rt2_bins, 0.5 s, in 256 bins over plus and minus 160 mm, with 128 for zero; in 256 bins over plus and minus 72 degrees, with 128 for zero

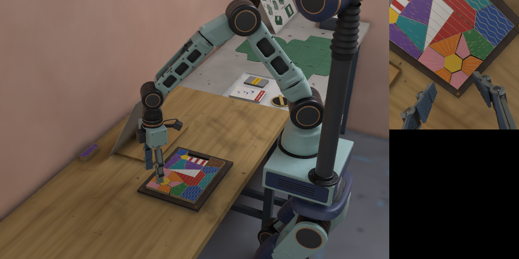R 438 263 74, 1 3 -100, -81 58 1, 75. Base. Camera -299 1390 1086, 39 -75 -54, -89 -46 -1

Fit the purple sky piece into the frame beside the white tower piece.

0 218 167 129 135 122 96 60 128 128 128
